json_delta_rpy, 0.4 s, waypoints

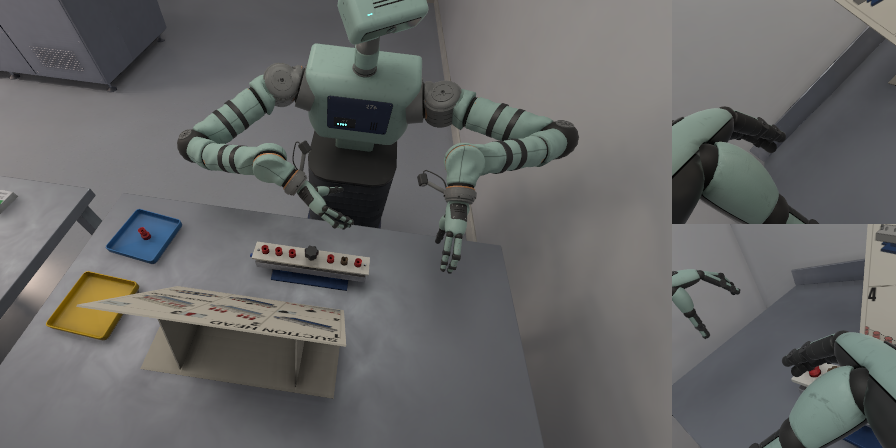R 453 -5 1019, -34 82 -46, 94 32 -11, 81, tips 13 -10 103, 20 89 104, 6 89 105. L 559 224 1031, 37 -1 -93, -93 0 -37, 81, tips 13 10 103, 20 -89 104, 5 -89 105. Base. Camera 936 2 1611, -58 -3 -81, -12 99 6

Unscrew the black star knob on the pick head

{"right": {"position": {"x": 15.2, "y": -32.8, "z": -27.7}, "rotation": {"roll": -36.0, "pitch": -16.6, "yaw": -6.5}, "thumb": {"thumb_x": -0.2, "thumb_y": 0.1, "thumb_z": 0.0}, "index": {"index_x": -0.5, "index_y": 0.0, "index_z": 0.0}}, "left": {"position": {"x": -0.2, "y": 0.5, "z": -0.2}, "thumb": {"thumb_x": 0.0, "thumb_y": -0.1, "thumb_z": 0.0}, "index": {"index_x": -0.5, "index_y": 0.0, "index_z": 0.0}, "middle": {"middle_x": -0.5, "middle_y": 0.0, "middle_z": 0.0}}, "base": {"forward": 0.0, "left": 0.2, "turn_left": 0.0}}
